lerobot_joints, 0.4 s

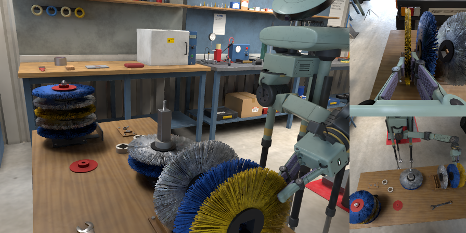R joints -95 83 61 63 82 61 31, 680 622 195, 84 12 -54, 14 -99 0, 11. Torso joints 573. Base. Camera 1053 1009 502, -32 -90 -31, -95 32 4
{"j1.pos": -95.0, "j2.pos": 82.9, "j3.pos": 61.0, "j4.pos": 63.3, "j5.pos": 82.2, "j6.pos": 61.2, "j7.pos": 31.4, "grip.pos": 9, "t1.pos": 572.5, "forward.pos": 0.0, "left.pos": 0.0, "turn_left.pos": 0.0}

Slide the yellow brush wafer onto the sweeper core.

{"j1.pos": -92.6, "j2.pos": 91.4, "j3.pos": 57.3, "j4.pos": 57.3, "j5.pos": 78.8, "j6.pos": 66.2, "j7.pos": 30.4, "grip.pos": 0, "t1.pos": 572.7, "forward.pos": 0.0, "left.pos": 0.0, "turn_left.pos": 0.0}
